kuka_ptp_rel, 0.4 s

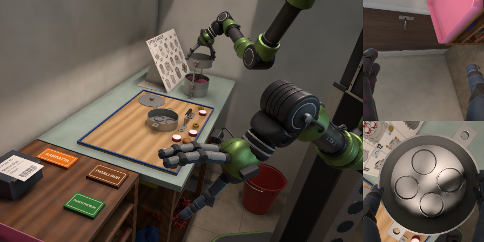R joints 83 20 88 42 -89 86, 232 -786 212, 8 -35 -94, -98 -17 -2, 126, tips 0 -71 146, 12 81 143, -12 81 142. L joints 11 -6 129 0 -92 0, 565 316 324, 92 19 -34, -33 -6 -94, 126, tips 0 75 145, 12 -74 147, -12 -74 147. Torso joints 749. Base. Camera 672 670 663, -22 -84 -49, -97 19 12

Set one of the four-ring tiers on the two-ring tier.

R: PTP_REL {A1 0.00, A2 -0.29, A3 -1.07, A4 0.02, A5 1.02, A6 -0.91}
R: GRIP(119.9)
R: SET_thumb({thumb_x 0.0, thumb_y 1.1, thumb_z 0.1})
R: SET_index({index_x 0.0, index_y 1.5, index_z -0.1})
R: SET_middle({middle_x 0.0, middle_y 1.1, middle_z -0.1})
